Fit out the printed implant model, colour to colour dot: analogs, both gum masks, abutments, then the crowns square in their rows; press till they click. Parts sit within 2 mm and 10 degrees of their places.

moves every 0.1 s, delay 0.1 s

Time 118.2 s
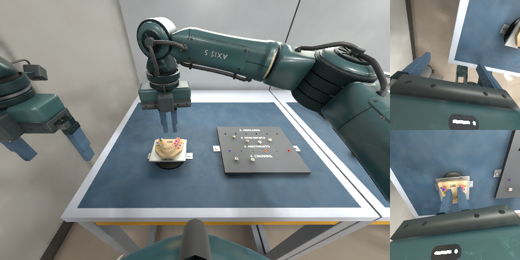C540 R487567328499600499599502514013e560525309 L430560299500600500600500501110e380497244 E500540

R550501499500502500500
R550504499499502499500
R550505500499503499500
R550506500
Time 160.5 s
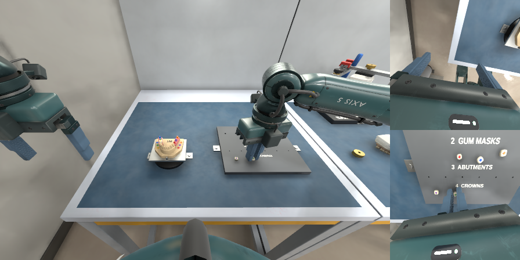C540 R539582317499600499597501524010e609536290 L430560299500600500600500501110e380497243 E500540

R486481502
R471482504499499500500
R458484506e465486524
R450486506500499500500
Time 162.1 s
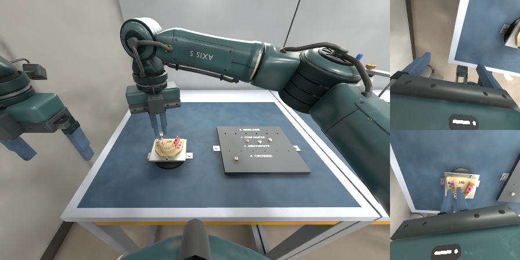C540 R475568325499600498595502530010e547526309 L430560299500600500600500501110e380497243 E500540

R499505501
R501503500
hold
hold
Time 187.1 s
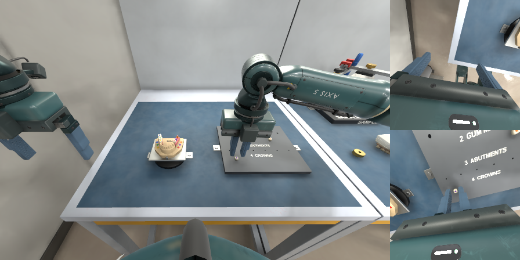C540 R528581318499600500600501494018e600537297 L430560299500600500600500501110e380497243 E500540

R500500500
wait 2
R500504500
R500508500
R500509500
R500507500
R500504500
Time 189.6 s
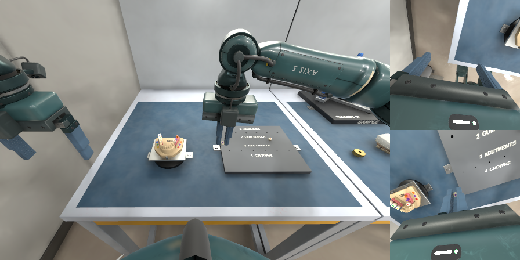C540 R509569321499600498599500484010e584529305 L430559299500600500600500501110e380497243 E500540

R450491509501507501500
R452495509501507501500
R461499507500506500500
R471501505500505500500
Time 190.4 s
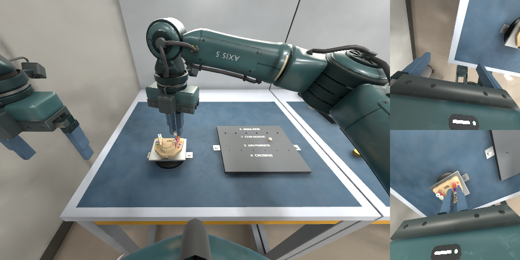C540 R486569325498600498596501472010e559527309 L430559299500600500600500501110e380497243 E500540

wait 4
R500500500
hold
hold
R500501500
R500503500
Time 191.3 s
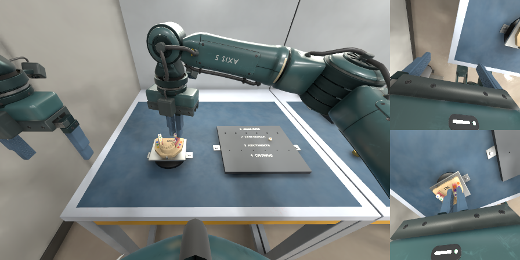C540 R486569325498600498596501472010e559527310 L430559299500600500600500501110e380497243 E500540

R500504500
R500504500
R500504500
R500503500
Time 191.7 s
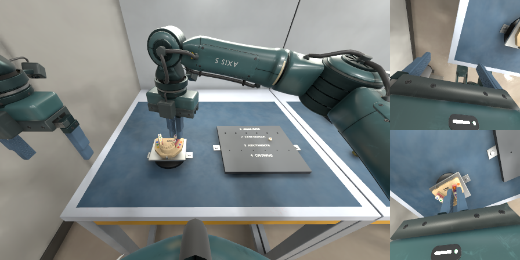C540 R486571325498600498596501472010e559528310 L430559299500600500600500501110e380497243 E500540

R500502500
hold
hold
hold
R500502500
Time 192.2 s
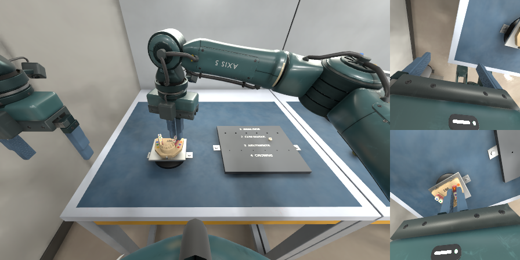C540 R486572325498600498596501472010e559528310 L430559299500600500600500501110e380497243 E500540

R500505500
R500507500
R500508500
hold
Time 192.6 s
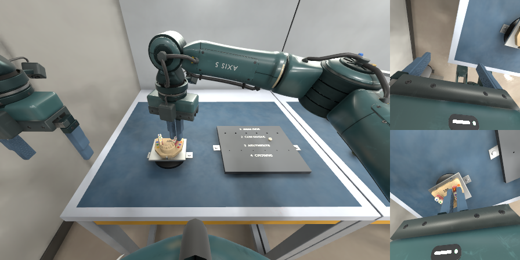C540 R486573325498600499596502472010e560529310 L430559299500600500600500501110e380497244 E500540

hold
R500503500
R500499500
R500498500
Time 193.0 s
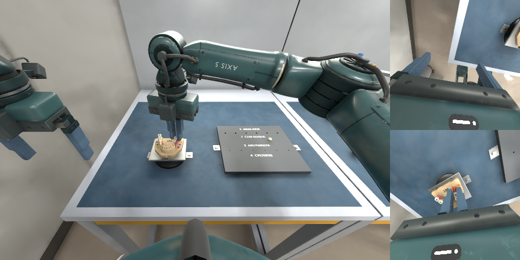C540 R486572325498600498596501472010e559529310 L430560299500600500600500501110e380497243 E500540

hold
hold
hold
R500500500
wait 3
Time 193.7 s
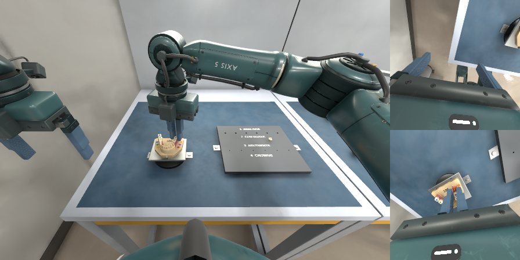C540 R486572325498600498596501472010e559529310 L430559299500600500600500501110e380497243 E500540

R500500500500500500510
R500500500500500500509
hold
hold
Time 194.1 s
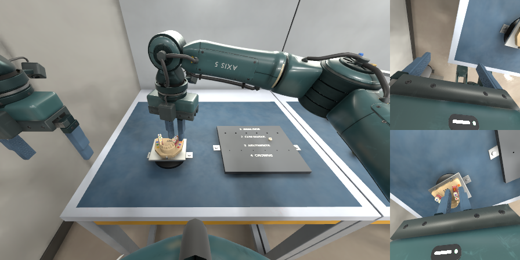C540 R486572325498600498596501472019e559529310 L430559299500600500600500501110e380497243 E500540

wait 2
R500494500
R502488500
R509486501
R520488503500499500500
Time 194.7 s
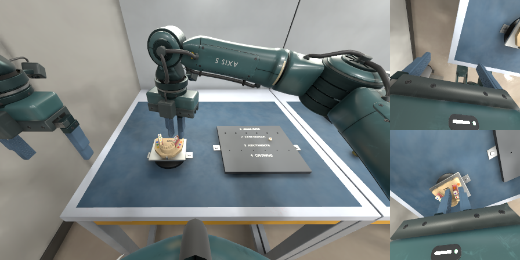C540 R487569325498600498596501472019e561527309 L430559299500600500600500501110e380497243 E500540

R534493505500496500500
R545497507500495500500
R550501508500494500500
R550503508500492500500
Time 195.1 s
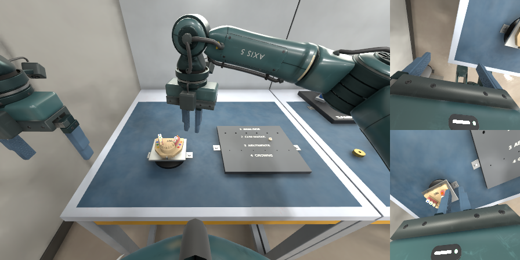C540 R502566328498600499597502477019e576528307 L430559299500600500600500501110e380497243 E500540

R550505508500491499500
R549507508500492499500
R549509508500492499500
R549509508500491500500
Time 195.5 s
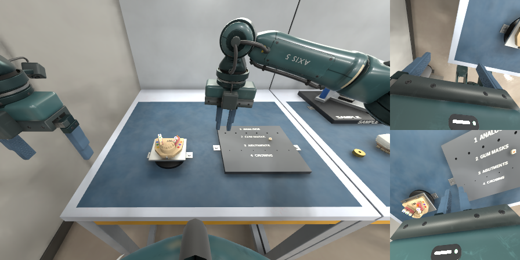C540 R524569332499600499599501490019e594532301 L430559299500600500600500501110e380497243 E500540

R549509508500491500500
R550509508500492499500
R548509508500492499500
R544510507500493499500
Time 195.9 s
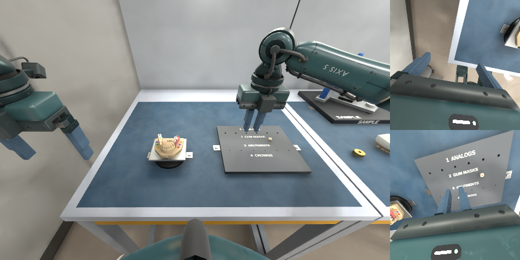C540 R546573335499600499600501503019e607536292 L430559299500600500600500501110e380497243 E500540

R534511505501495500500
R523512504501496500500e512501488
R512511502e506502494
R505510501e502502498
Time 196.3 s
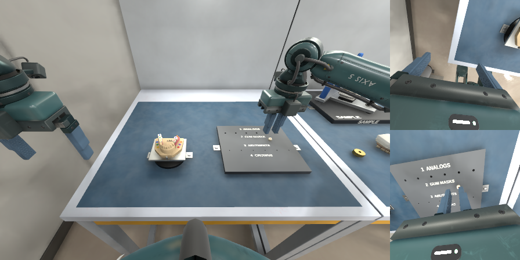C540 R559578337499600500599501511019e613538287 L430559299500600500600500501110e380497243 E500540

R501508500e501502499
R500506500e500502500
Re499501501
R500501500
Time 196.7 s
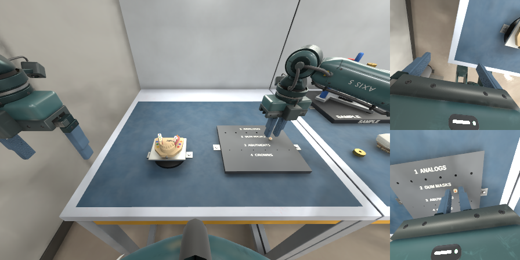C540 R559580337499600500599501510019e614538286 L430559299500600500600500501110e380497243 E500540

hold
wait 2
R500503500500499500500
R500506500500498500500
R500507500
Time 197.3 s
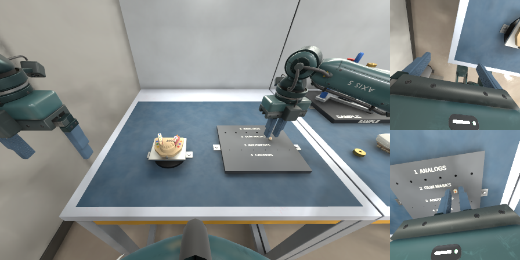C540 R559581338499600500599501511019e614539286 L430559299500600500600500501110e380497243 E500540

R500506500
R500504500
R500503500
hold
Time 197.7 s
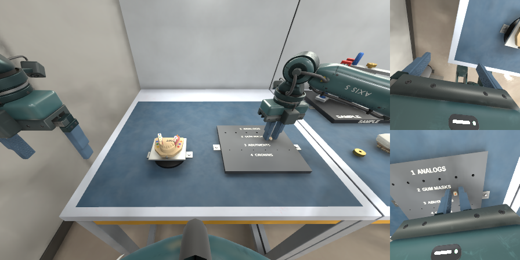C540 R559584338499600500599501512019e614540286 L430559299500600500600500501110e380497243 E500540

hold
R500500500500500500482
hold
hold
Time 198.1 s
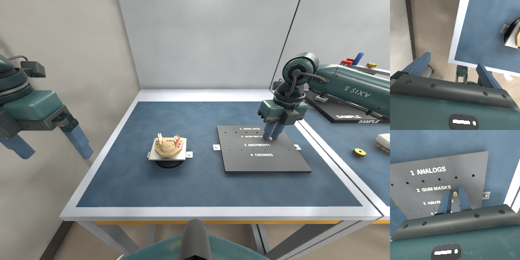C540 R559584338499600500599501512010e614540286 L430559299500600500600500501110e380497243 E500540

hold
hold
hold
R500495500
R499489500
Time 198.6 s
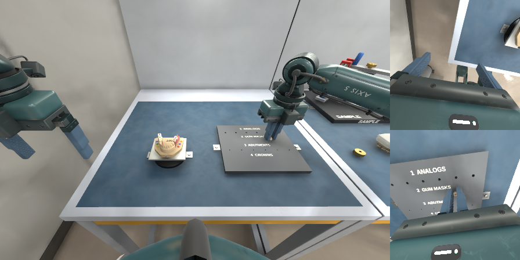C540 R559582338499600500599501512010e614539286 L430559299500600500600500501110e380497243 E500540

R494484499
R487481498500502500500
R473483497500504500500
R459485495499505500500
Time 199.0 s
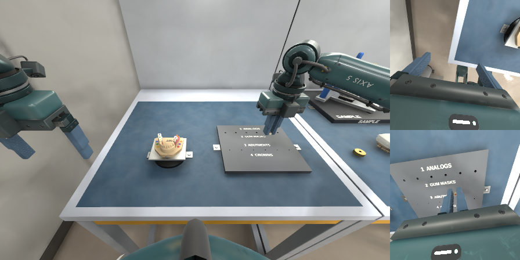C540 R553576337499600500600501509010e610536289 L430559299500600500600500501110e380497243 E500540

R452488494499506500500
R451490494500508500500
R452490494500509500500
R452490494500509501500
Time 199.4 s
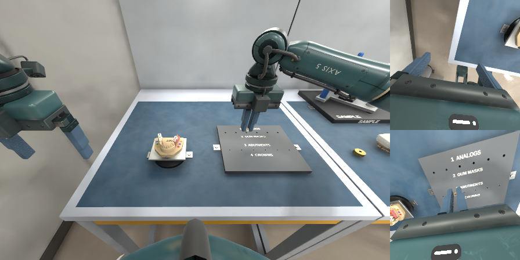C540 R532571334500600499600500498010e597533299 L430559299500600500600500501110e380497243 E500540

R451491494500509501500
R451492493500509500500e461488516
R451493494500509500500e461488513
R451494494500509500500
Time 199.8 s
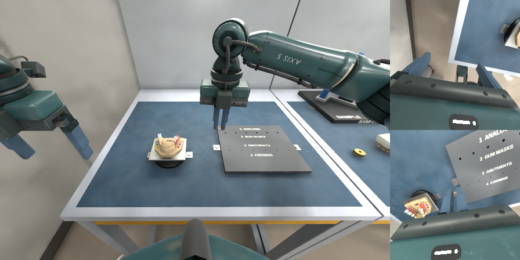C540 R511567331500600499599500484010e580529306 L430559299500600500600500501110e380497243 E500540

R452496494500508501500
R454497494500507501500
R464500495500505500500
R474502497500504500500
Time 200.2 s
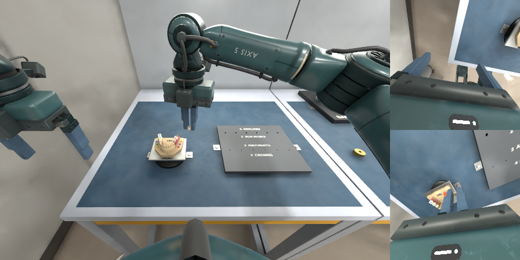C540 R490566328500600499596500473010e563526309 L430559299500600500600500501110e380497243 E500540

R484503498
R490505499
R496505500
R499505500
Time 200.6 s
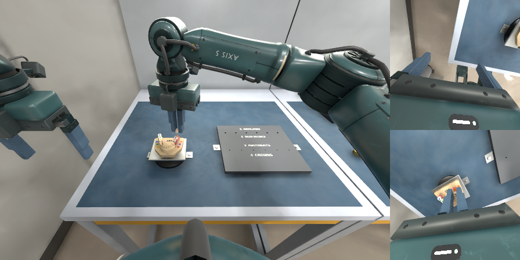C540 R487568328499600499596500472010e559527309 L430559299500600500600500501110e380497243 E500540

hold
R500501500
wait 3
R500501500
R500503500
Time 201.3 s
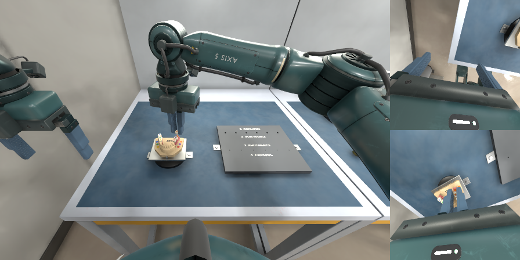C540 R487569328499600499596501472010e559527310 L430559299500600500600500501110e380497243 E500540

R500504500
R500504500
R500504500
R500504500
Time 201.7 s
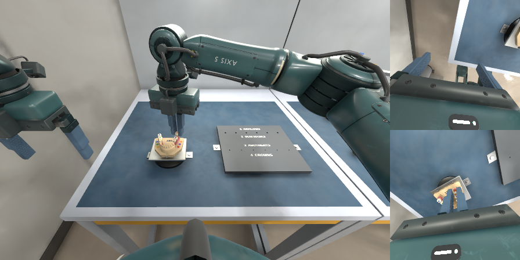C540 R486571328499600499596501472010e559528310 L430559299500600500600500501110e380497243 E500540

hold
hold
hold
R500502500
R500505500
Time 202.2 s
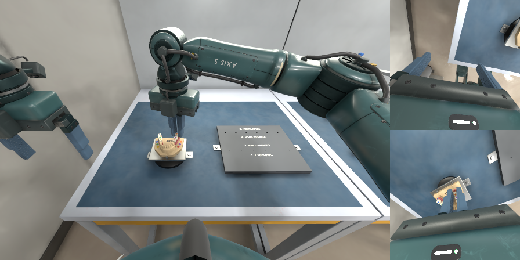C540 R486572328499600499596501472010e559529310 L430559299500600500600500501110e380497243 E500540

R500507500
R500508500
R500509500
hold
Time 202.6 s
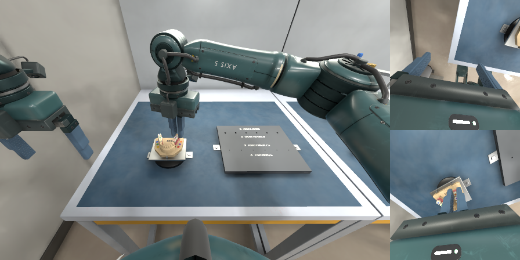C540 R486572328499600499596501472010e559529310 L430559299500600500600500501110e380497244 E500540

hold
R500503500
R500499500
R500498500
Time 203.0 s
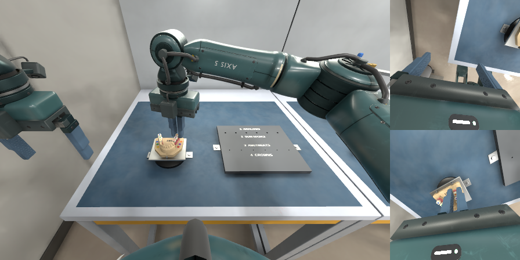C540 R487572328499600498596500472010e559529310 L430559299500600500600500501110e380497243 E500540

hold
hold
hold
R500500500
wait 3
R500500500500500500510
